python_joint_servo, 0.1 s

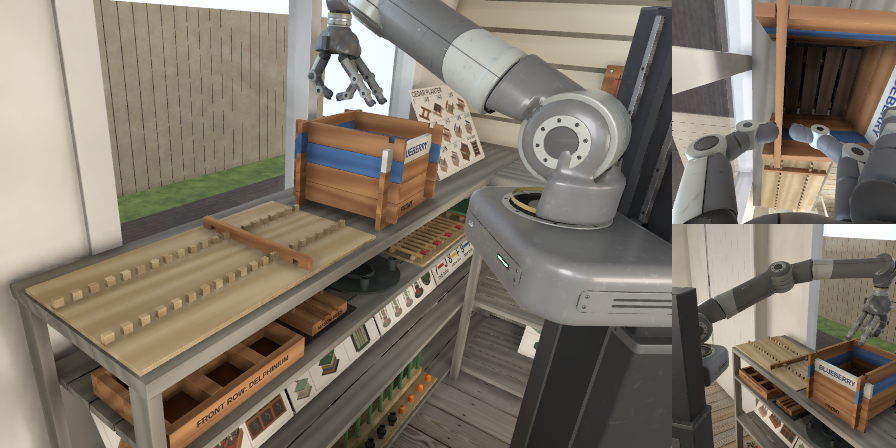R joints 43 64 -72 48 20 117 89, 341 -655 265, 1 1 -100, -81 59 -1, 12, tips 0 -19 158, 30 124 158, 0 17 161, -30 124 158. Torso joints 790. Base. Camera 434 618 448, -9 -92 -39, -100 7 6
arm.servo_j([0.748, 1.109, -1.253, 0.844, 0.348, 2.043, 1.547])
arm.gripper.move(0.012)
arm.move_thumb(0.000, -0.019, 0.158)
arm.move_index(0.030, 0.124, 0.158)
arm.move_middle(0.000, 0.017, 0.161)
arm.move_ring(-0.030, 0.124, 0.158)
torso.move(0.790)
base.move(0.000, 0.000, 0.000)

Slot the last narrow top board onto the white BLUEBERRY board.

arm.servo_j([0.606, 1.015, -1.271, 1.020, 0.294, 2.008, 1.476])
arm.move_index(0.030, 0.124, 0.157)
arm.move_ring(-0.030, 0.126, 0.157)
